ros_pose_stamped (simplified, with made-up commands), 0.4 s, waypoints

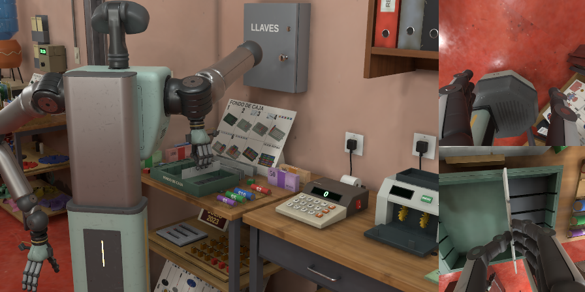R 446 -181 885, -10 -10 -99, -65 -75 14, 0, tips 0 -7 144, 23 7 146, 0 7 146, -23 7 146. L 134 371 508, 0 0 -100, 97 -25 0, 126, tips 0 76 145, 23 -74 147, 0 -74 147, -23 -74 147. Base. Camera -1549 -560 1518, 95 14 -26, 15 -99 0
right_pose: {position: {x: 0.4461, y: -0.1811, z: 0.8849}, orientation: {x: 0.935, y: -0.348, z: -0.032, w: 0.064}}
right_gripper: {position: 0.0000}
right_thumb: {thumb_x: 0.0000, thumb_y: -0.0073, thumb_z: 0.1439}
right_index: {index_x: 0.0230, index_y: 0.0068, index_z: 0.1459}
right_middle: {middle_x: 0.0000, middle_y: 0.0072, middle_z: 0.1459}
right_ring: {ring_x: -0.0230, ring_y: 0.0074, ring_z: 0.1464}
left_pose: {position: {x: 0.1340, y: 0.3712, z: 0.5081}, orientation: {x: -0.791, y: -0.611, z: -0.001, w: 0.001}}
left_gripper: {position: 0.1261}
left_thumb: {thumb_x: 0.0000, thumb_y: 0.0757, thumb_z: 0.1449}
left_index: {index_x: 0.0230, index_y: -0.0740, index_z: 0.1466}
left_middle: {middle_x: 0.0000, middle_y: -0.0740, middle_z: 0.1466}
left_ring: {ring_x: -0.0230, ring_y: -0.0740, ring_z: 0.1466}
base: {forward: 0.0000, left: 0.0000, turn_left: 0.000}

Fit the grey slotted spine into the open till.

right_pose: {position: {x: 0.4481, y: -0.1808, z: 0.8829}, orientation: {x: 0.935, y: -0.348, z: -0.032, w: 0.064}}
right_thumb: {thumb_x: 0.0000, thumb_y: 0.0158, thumb_z: 0.1308}
right_index: {index_x: 0.0230, index_y: -0.0064, index_z: 0.1397}
right_middle: {middle_x: 0.0000, middle_y: -0.0066, middle_z: 0.1391}
right_ring: {ring_x: -0.0230, ring_y: -0.0087, ring_z: 0.1386}
left_pose: {position: {x: 0.1334, y: 0.3703, z: 0.5089}, orientation: {x: -0.796, y: -0.606, z: -0.002, w: -0.001}}
base: {forward: 0.0000, left: 0.0000, turn_left: 0.001}
